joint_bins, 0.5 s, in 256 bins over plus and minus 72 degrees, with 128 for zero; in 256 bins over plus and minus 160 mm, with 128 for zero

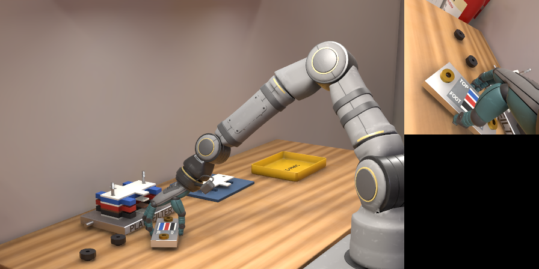R joints 32 35 41 109 -4 12 -33, 531 88 819, 0 0 -100, 83 56 0, 50, tips 12 7 105, 17 69 105, 4 70 105. Torso joints 475. Base. Camera -313 1111 1337, 57 -79 -22, -81 -59 0

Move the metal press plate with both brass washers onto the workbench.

128 129 128 128 128 128 128 179 126 97 134 128 148 132 128 139 130 128 128 128 128
